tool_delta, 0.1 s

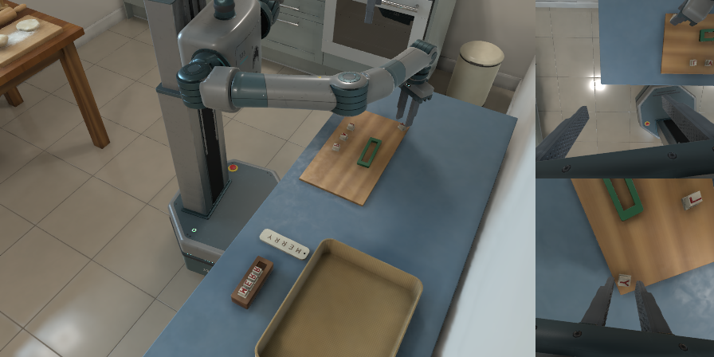R 457 1038 1217, 0 100 0, -49 0 87, 37. L 352 778 1487, 0 100 0, -37 0 -93, 128. Base. Camera 1890, -1 74 67, 100 1 0

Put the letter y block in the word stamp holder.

R501500507 L500500500500500500500 B500500500
